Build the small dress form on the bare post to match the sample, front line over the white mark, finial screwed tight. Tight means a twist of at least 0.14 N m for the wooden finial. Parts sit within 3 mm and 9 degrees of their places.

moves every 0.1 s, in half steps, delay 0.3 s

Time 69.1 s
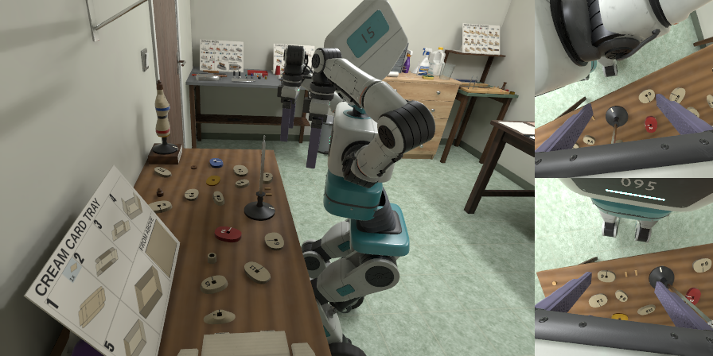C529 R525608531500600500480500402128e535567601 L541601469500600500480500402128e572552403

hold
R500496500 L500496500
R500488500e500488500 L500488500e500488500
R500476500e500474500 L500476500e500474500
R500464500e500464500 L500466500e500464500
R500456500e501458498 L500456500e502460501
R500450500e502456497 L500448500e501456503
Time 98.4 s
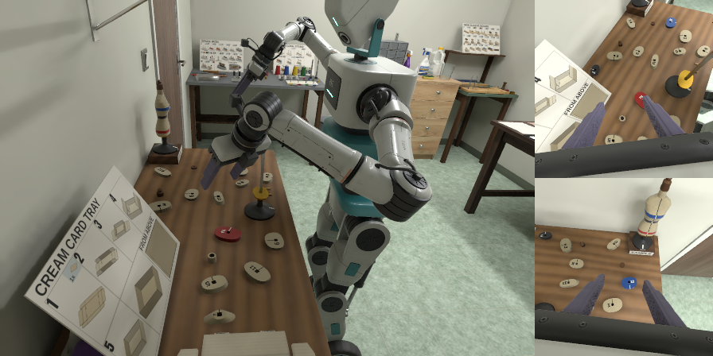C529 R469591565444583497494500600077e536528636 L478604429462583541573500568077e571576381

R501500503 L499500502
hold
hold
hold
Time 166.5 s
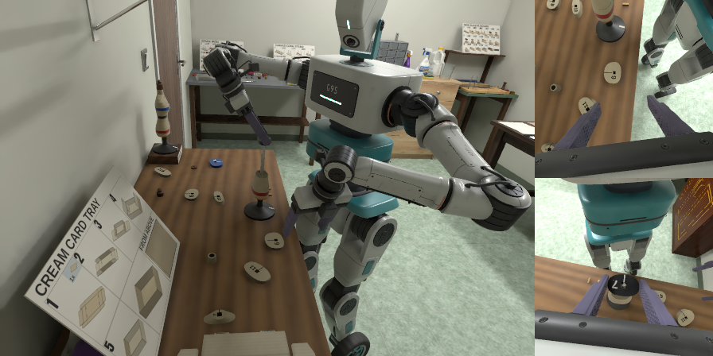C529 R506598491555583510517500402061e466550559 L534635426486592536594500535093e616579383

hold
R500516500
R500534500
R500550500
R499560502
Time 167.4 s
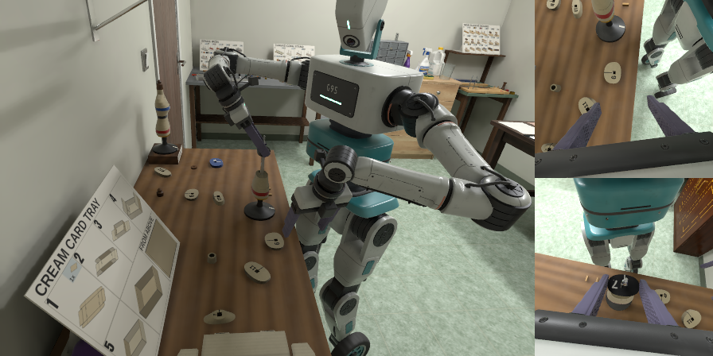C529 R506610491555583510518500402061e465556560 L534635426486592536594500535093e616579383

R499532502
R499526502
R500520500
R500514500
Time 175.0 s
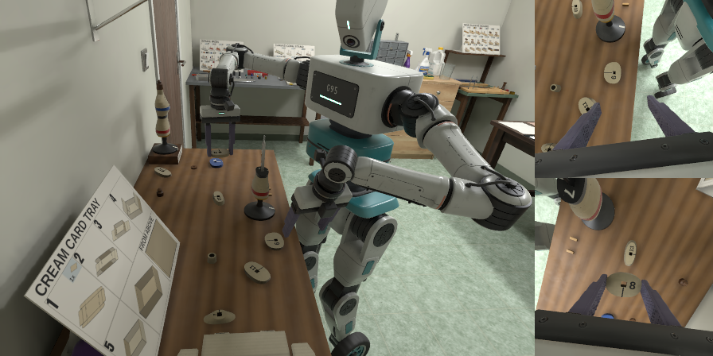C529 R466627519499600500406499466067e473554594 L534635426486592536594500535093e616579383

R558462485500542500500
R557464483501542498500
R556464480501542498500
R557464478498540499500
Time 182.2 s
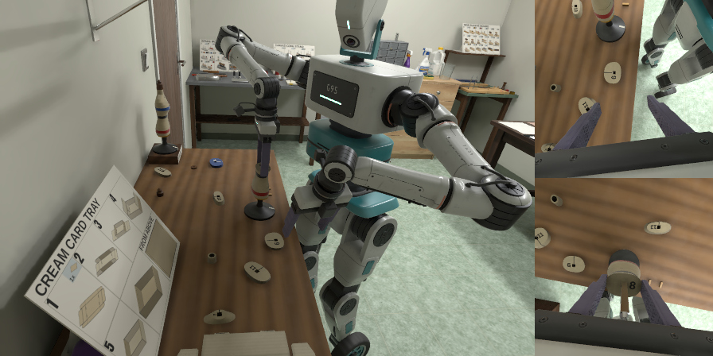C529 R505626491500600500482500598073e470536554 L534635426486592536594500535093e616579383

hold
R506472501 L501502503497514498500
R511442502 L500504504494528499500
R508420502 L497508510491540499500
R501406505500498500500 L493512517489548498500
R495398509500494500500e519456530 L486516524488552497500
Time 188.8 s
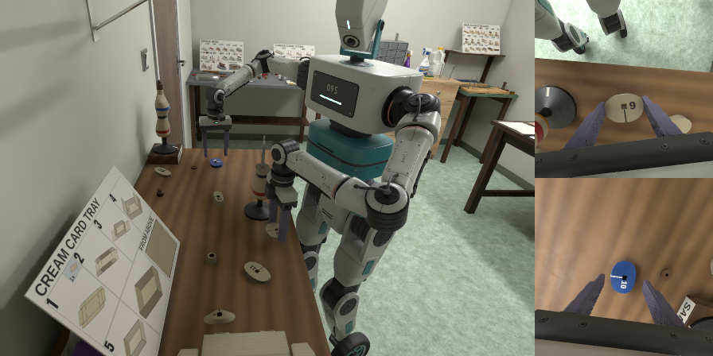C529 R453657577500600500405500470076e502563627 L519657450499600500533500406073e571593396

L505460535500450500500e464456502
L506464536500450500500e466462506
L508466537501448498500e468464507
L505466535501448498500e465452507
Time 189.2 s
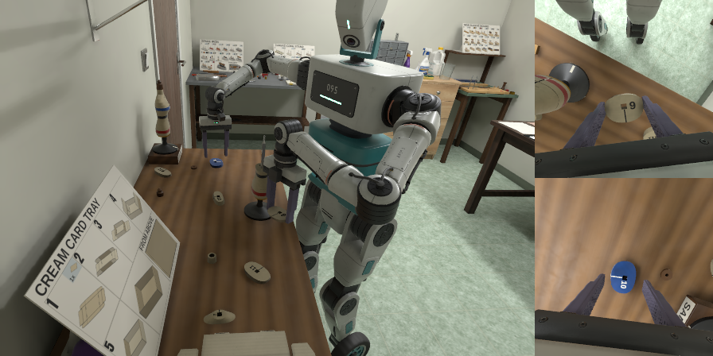C529 R453657577500600500405500470076e502563627 L520645456500600500567500426073e565590397

L503464534500448500500e466454510
R500500500 L502462532500448500500e471466513
L500460528503446499500e475458511
L497458524503446499500e477460512
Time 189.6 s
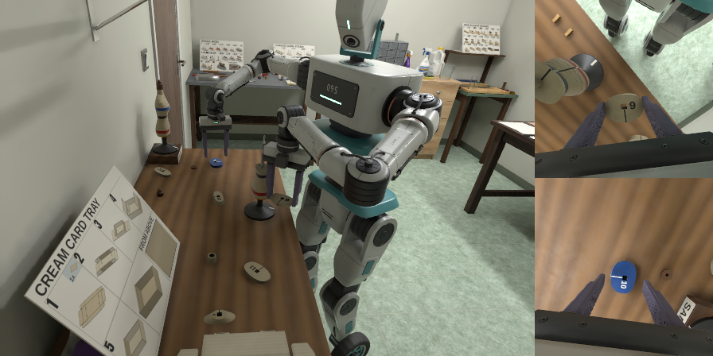C529 R453657577500600500405500470076e502563627 L521636464500600499592500462073e558580399

L497458524500448500500e477472515
L497458524500448500500e477454515
Re502502501 L496456523500446500500e483448513
L496454523502446501500e482458515
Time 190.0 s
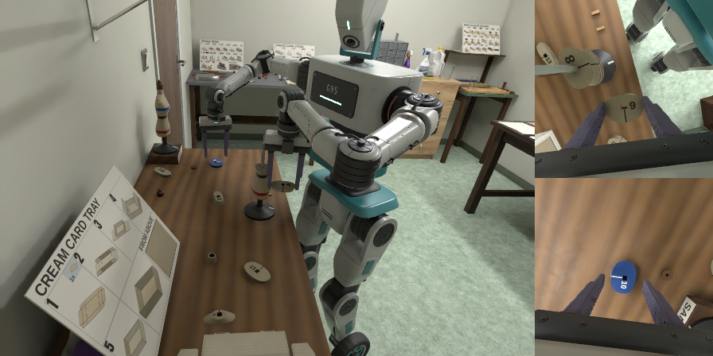C529 R453657577500600500405500470076e502563627 L521627470500600500600500501073e552572402

L497454524502446501500e483470518
L501456526501446498500e483462520
R500500500 L502454529501448498500e487442518
L505454531500448500500e489444519
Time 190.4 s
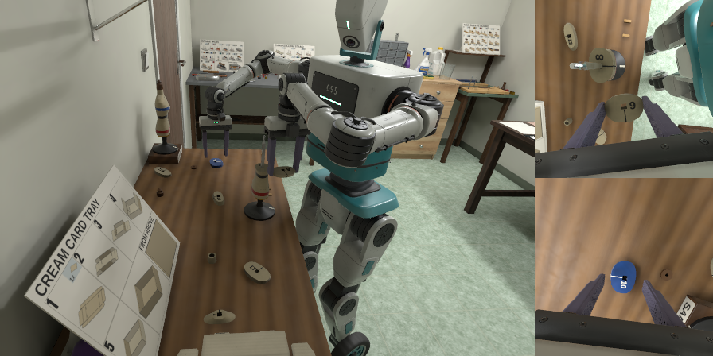C529 R453657577500600500405500470076e502563627 L521619475500600500593500536073e547562405

L507452532500448500500e487450525
L508454533500448500500
L509454536500448500500
L509456536500448500500
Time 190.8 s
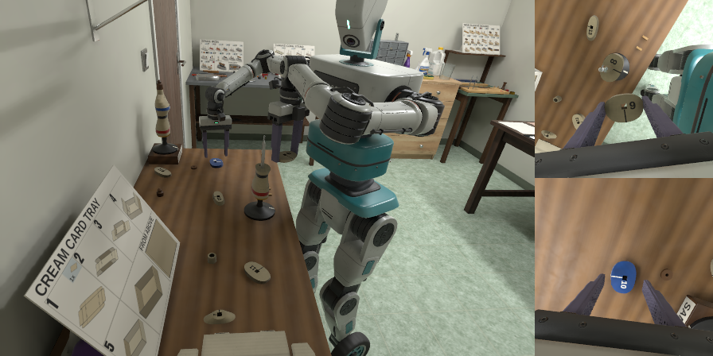C529 R453657577500600500405500470076e502563627 L522607482500600500568500573073e544551410

L507458532500446500500
L503464527500446500500
L498470522501446498500
L494478515501452498500
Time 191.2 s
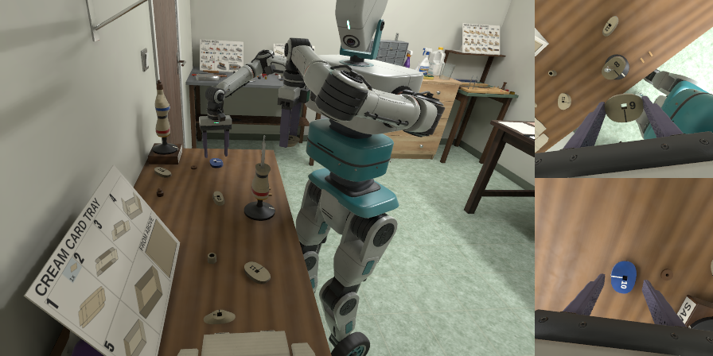C529 R453657577500600500405500470076e502563627 L523598489500600500539500592073e541542417

L490486508500458500500
L491492504500468500500
L495496501502478501500
L496500500502488501500
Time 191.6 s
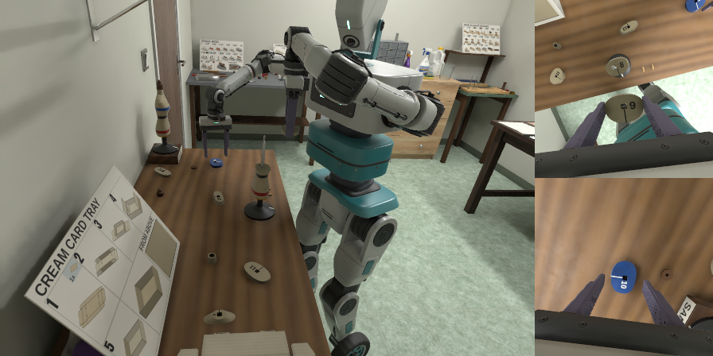C529 R453657577500600500405500470076e502563627 L523592493500600500500500600073e541535421

hold
hold
hold
L484500495498500499500
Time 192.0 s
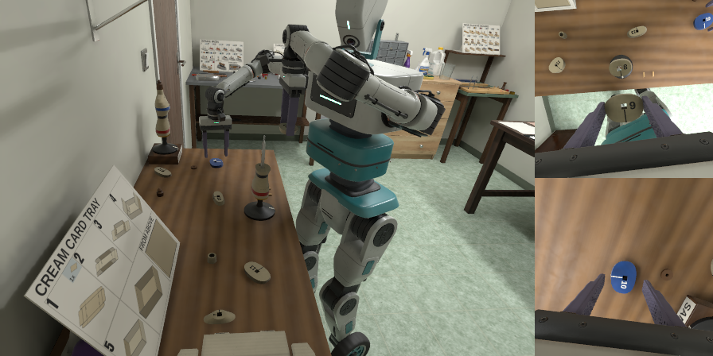C529 R453657577500600500405500470076e502563627 L522591494500600501482499598073e542533422

L466500491
L450500491
L443502490
L446504489
L453506489
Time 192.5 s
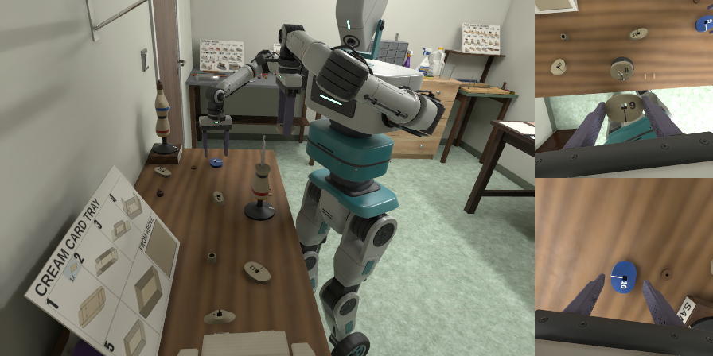C529 R453657577500600500405500470076e502563627 L518591493501600500482500598073e541533422

L469506493
L483508497
L493512500
L497518501
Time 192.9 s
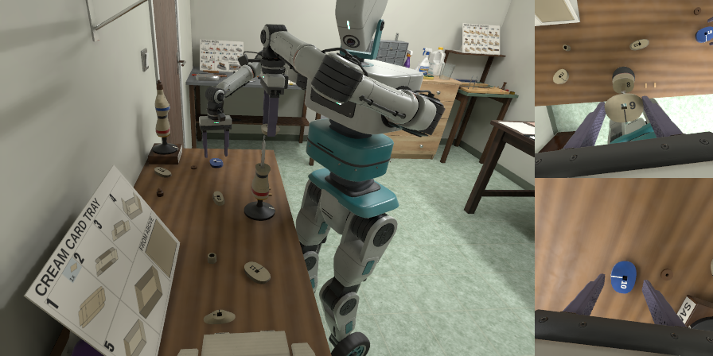C529 R453657577500600500405500470076e502563627 L508591491501600500482500598073e539535425

L500524500
L500528500
L500524500
L501518498
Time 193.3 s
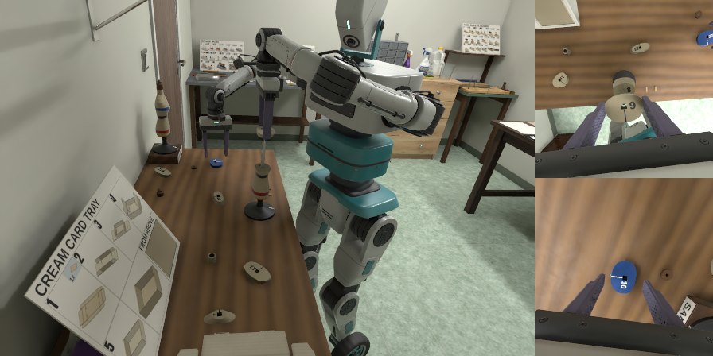C529 R453657577500600500405500470076e502563627 L504594491500600500482500598073e538537425

L500514500
L500510500
L502506501
hold
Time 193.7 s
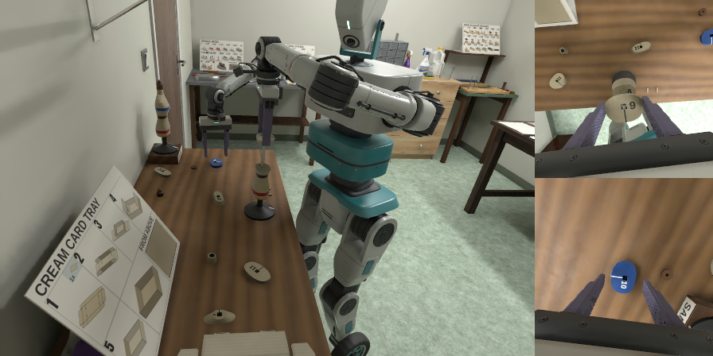C529 R453657577500600500405500470076e502563627 L504599491500600500482500598073e538539424

L500500500
hold
R500502500 L500502500
R502512501 L500512500
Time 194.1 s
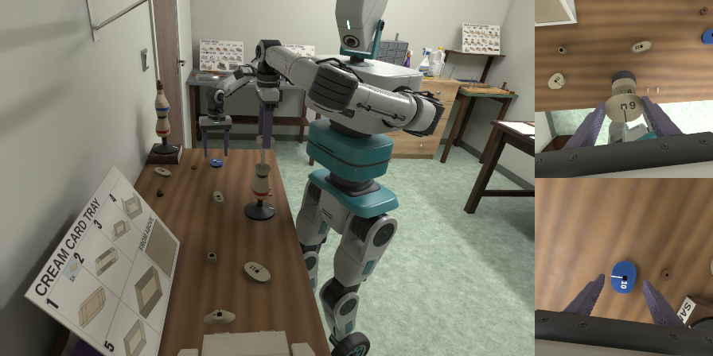C529 R453657577500600500405500470076e502563627 L504601491500600500482500598073e538540424

R503522502 L500526500
R502530501 L500544500
R500532500 L498548499
R500528500499502502500 L500550500
R500522500 L500550500
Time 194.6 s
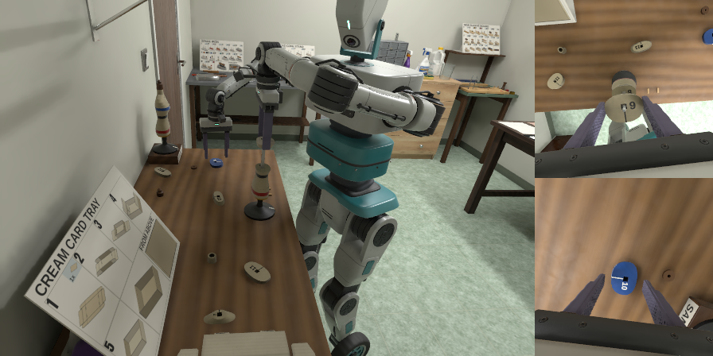C529 R454659577500600500405500470076e502563627 L505603491500600500482500598073e538541424

R500514500500500500500 L500542500
R500508500500500500460 L500534500
R500504500500500500460 L500526500
R500502500500500500460 L500520500
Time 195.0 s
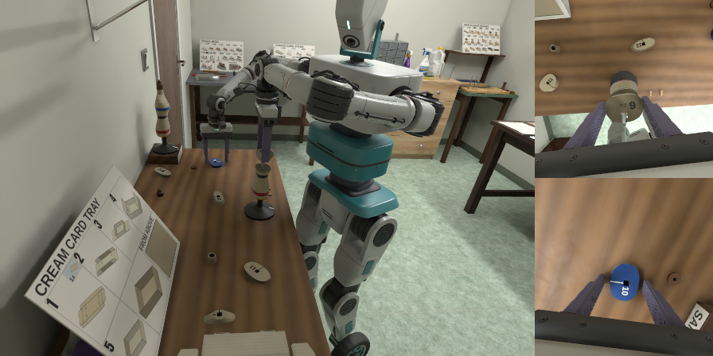C529 R454666578500600500404500471076e500563626 L504614491500600500482500598073e537546423

R500500500 L500514500
R500500500500500500460 L500508500
R500500500500500500490 L500506500
R500500500500500500490 L500504500500498500519
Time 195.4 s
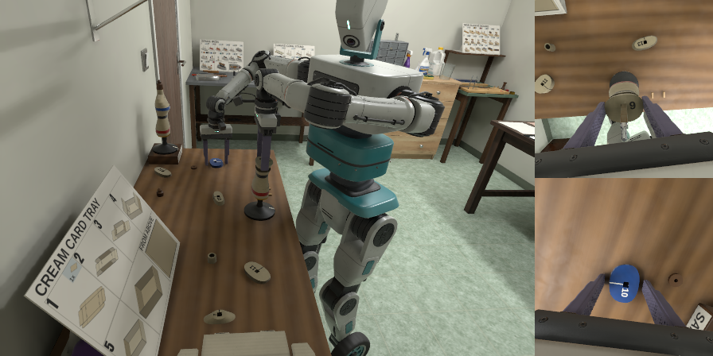C529 R454667578500600500404500470068e499563625 L504620491500600500482500598073e536549423

R500500500500500500490
hold
hold
hold
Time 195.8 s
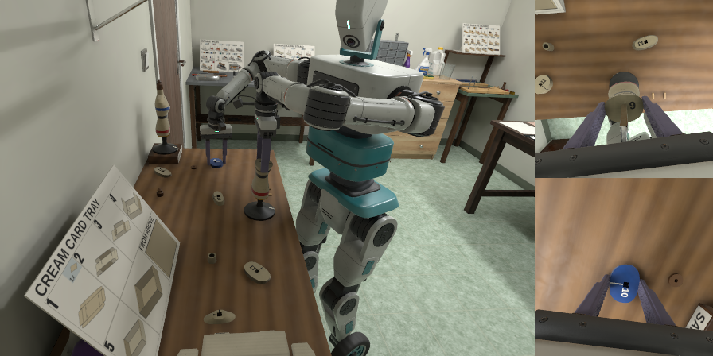C529 R454667578500600500404500470057e499563625 L504622491500600500481500598073e536550423

hold
hold
hold
R501470498 L523488504
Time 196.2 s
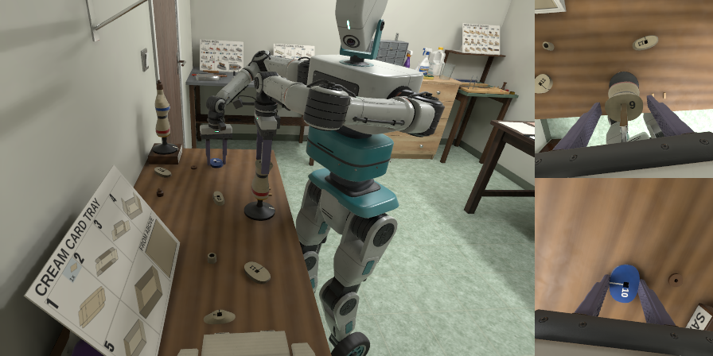C529 R454667578500600500404500470057e499563625 L504622491500600500481500598092e536550423

R506438494 L546474504499504502500
R517418480500502500500 L556464484499518509500
R530414462500504500500 L551464458499532513500
R539418446501504498500 L525476426499536513500
R547424437501504498500 L499490407499534513500
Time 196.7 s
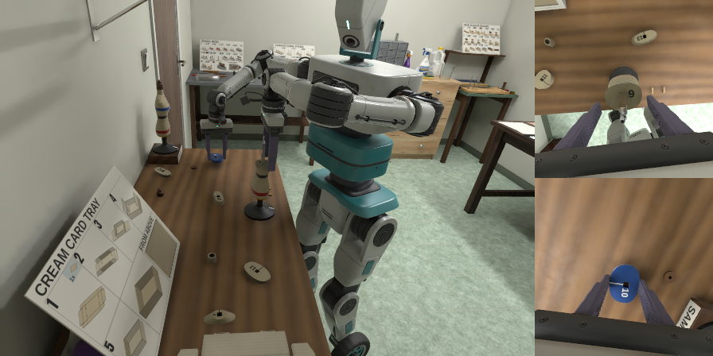C529 R454660577500600500404500470057e502563627 L509619491500600500482500598092e537548422

R551430433 L488506398500530512500
R552434431501502498500 L487516400501528510482
R552436431501504498500 L485526403501528510500
R553436429 L484534405501526510500
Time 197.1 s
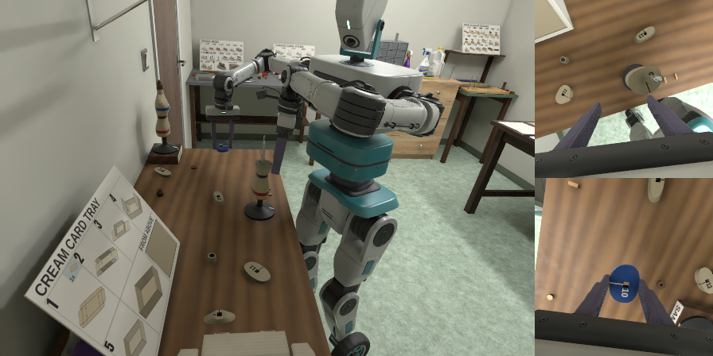C529 R463640564499600500404499474057e503562628 L514614474487599501510500600092e549546406

R553434429498502499500 L487542408501524510500
R552434431498504499500 L487548411503524511500
R552436431e447450441 L487554416503524511500
R551436430499502497500e449434433 L488560418503524511500
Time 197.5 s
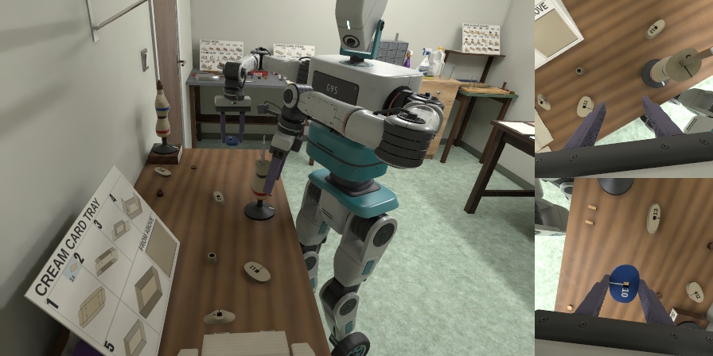C529 R475626549499600501403499476057e495560623 L511620453481598506530500596074e567554390

R551432430501504498500 L489564421502522508500
R553434429 L490566427502522508500
R553436429498504499500 L490568434504522509500
R551438430 L491568441505522508500
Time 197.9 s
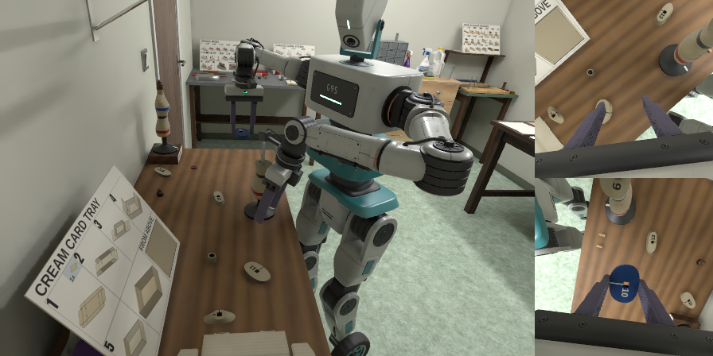C529 R486611534499600500402499478057e484551610 L508633435475596513546500589074e584562383

R547442432498502499500 L493562454505520508500
R539452437499504497500e493448426 L496552467505518508500
R530468450e499460443 L497540482503516506500
R520480463498502499500 L498528492501512505500
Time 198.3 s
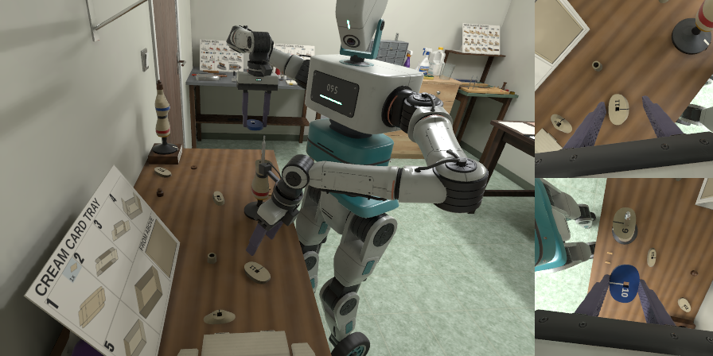C529 R496599520499600501402499480057e475538592 L506646422473594520559500581074e593569381

R509492480 L498514499
R502498492 L500504500
hold
hold
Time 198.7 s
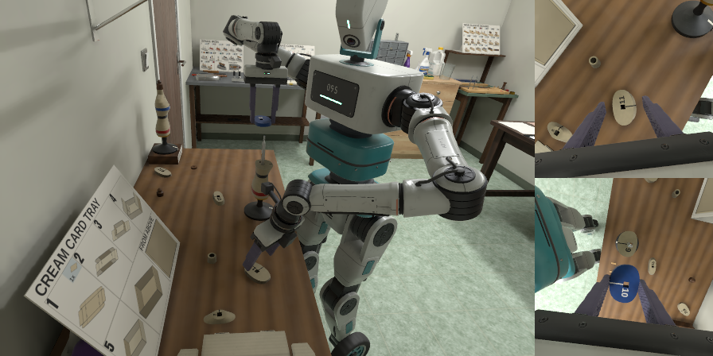C529 R503591508500600501402500483057e474529578 L505656417472592527569500573074e595574382

R503500483500502500500
R506500466
R508502451500502500500
R510504443
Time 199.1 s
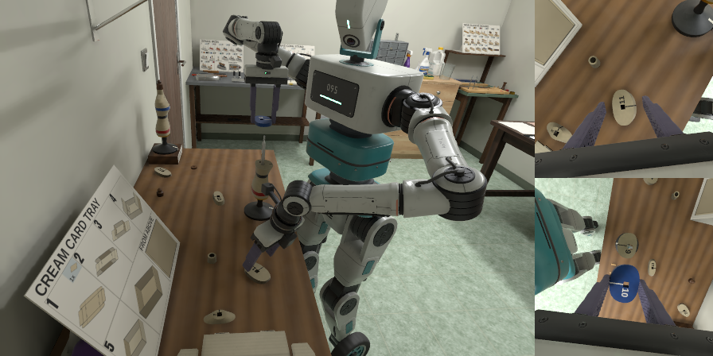C529 R503591508500600500401500483057e474529577 L505656417472592526568500573074e595574382

R511508446500504500500 L500500500
R509510454
R504510470
R502510485497500501500
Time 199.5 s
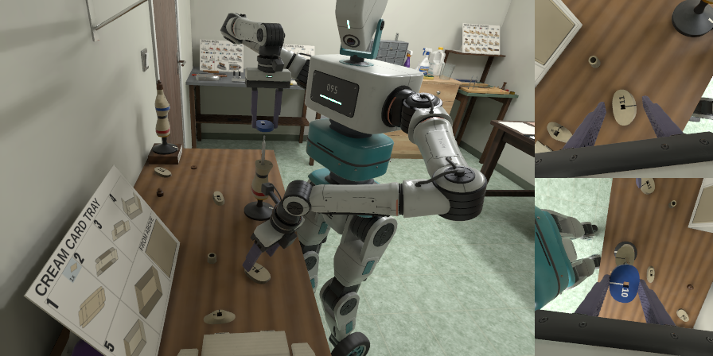C529 R505591497500600501401500484057e473527566 L505656417472592526568500573074e595574382

R501512494
R501516498
R500524500e498504499
R500528500e498506499
